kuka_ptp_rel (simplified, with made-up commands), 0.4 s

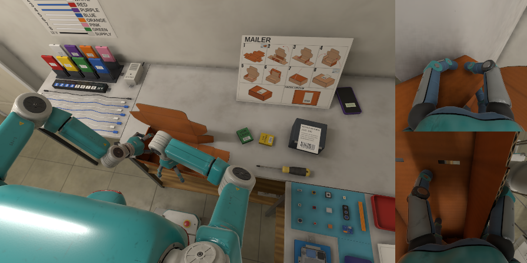R joints 46 17 -63 94 50 -97 -58, 357 -46 777, -5 -1 -100, -68 74 3, 126, tips 0 -70 124, 73 0 123, 0 73 123, -73 0 123. L joints 82 29 -123 109 8 -63 7, 457 101 795, 70 -19 -69, 57 73 37, 40, tips 0 17 120, 17 0 122, 0 -36 122, -31 0 122. Torso joints 469. Base. Camera 93 -316 1653, 44 20 -87, 20 -97 -13

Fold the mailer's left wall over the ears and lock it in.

R: PTP_REL {A1 -0.13, A2 0.00, A3 -0.05, A4 0.13, A5 -0.16, A6 0.02, A7 0.08}
R: SET_thumb({thumb_x 0.0, thumb_y -6.5, thumb_z -1.6})
R: SET_ring({ring_x -2.0, ring_y 0.0, ring_z -0.5})
L: PTP_REL {A1 -0.13, A2 -0.04, A3 0.00, A4 0.05, A5 -0.14, A6 -0.18, A7 0.03}
L: GRIP(37.8)
SET_torso({t1 0.9})
